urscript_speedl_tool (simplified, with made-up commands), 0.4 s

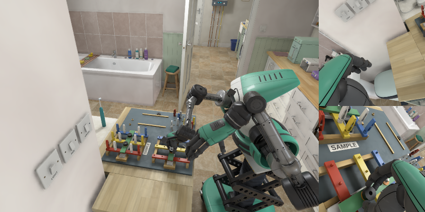R 71 757 762, 0 100 0, -38 0 93, 25, tips 13 25 124, 24 65 126, 6 66 125, -10 43 56, -22 42 51. L 157 467 464, 0 100 0, 100 0 9, 96, tips 15 12 123, 21 -106 124, 4 -106 125, -13 -107 122, -28 -104 102. Base. Camera 831, 0 53 85, 100 -1 0

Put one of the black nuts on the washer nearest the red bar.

right: speedl(in_tool([0.001, 0.001, -0.002, 0.00, 0.01, -1.98]), a=5)
right: rq_move(164)
right: set_thumb([0.002, -0.008, 0.000])
right: set_index([0.000, 0.015, 0.000])
right: set_middle([0.000, 0.014, -0.001])
right: set_ring([0.000, -0.006, 0.015])
right: set_little([-0.001, -0.003, 0.015])
left: speedl(in_tool([0.000, 0.000, 0.000, 0.00, 0.00, 0.00]), a=5)
left: rq_move(0)
left: set_thumb([0.000, 0.000, 0.000])
left: set_index([0.000, 0.000, 0.000])
left: set_middle([0.000, 0.000, 0.000])
left: set_ring([0.000, 0.000, 0.000])
left: set_little([0.000, 0.000, 0.000])
set_base([0.000, 0.000, 0.000])
